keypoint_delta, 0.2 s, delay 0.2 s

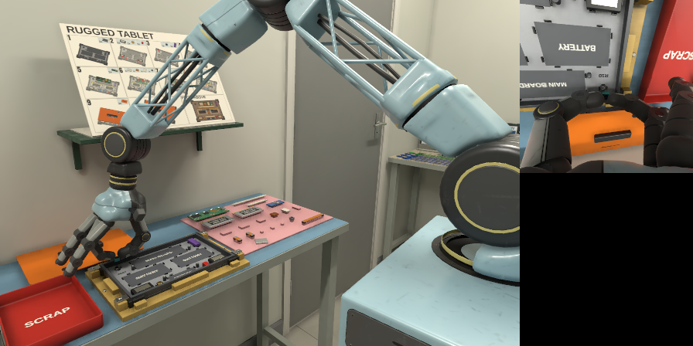R -347 411 769, -16 98 -9, -72 -18 -67, 5, tips 0 -16 158, 30 109 169, 0 12 160, -30 110 169. Base. Camera 461, 0 25 97, 100 0 0

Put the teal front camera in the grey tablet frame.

R500509499498500497504502503t500505497i500501499m500493495r500501499 B500500500
